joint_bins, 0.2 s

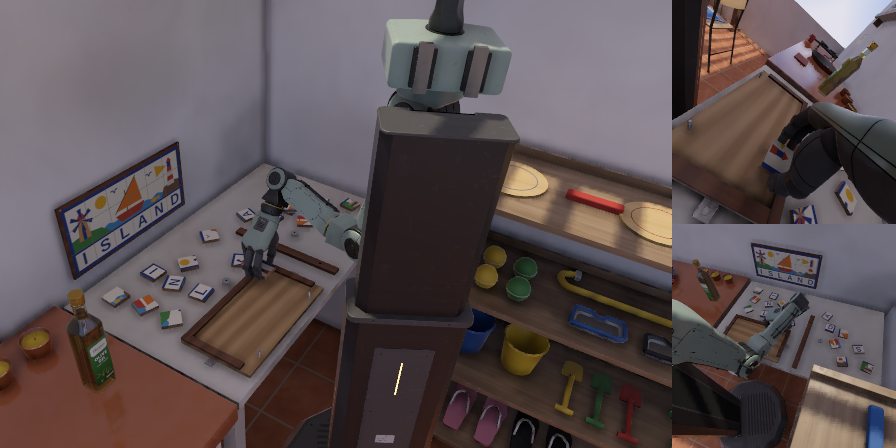R joints -43 9 89 37 -107 -100, 283 344 73, 0 1 -100, -88 48 0, 51, tips 20 21 149, 30 91 150, 8 91 150, -13 51 68. Torso joints 755. Base. Camera -948 225 1145, 81 -6 -59, -1 -100 8

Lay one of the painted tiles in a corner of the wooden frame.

127 127 130 128 128 129 81 128 128 128 128 128 128 128 128 128 128 128 128 128 128 128 128
